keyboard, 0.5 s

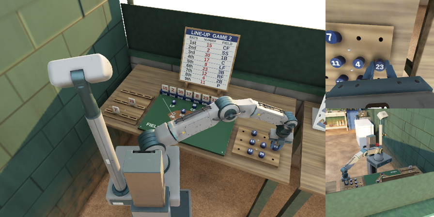R 574 1144 788, 0 100 0, 96 0 -27, 30. Base. Camera 1990, -4 71 70, 100 5 0

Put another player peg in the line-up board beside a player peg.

> a71 r35 w40 x29
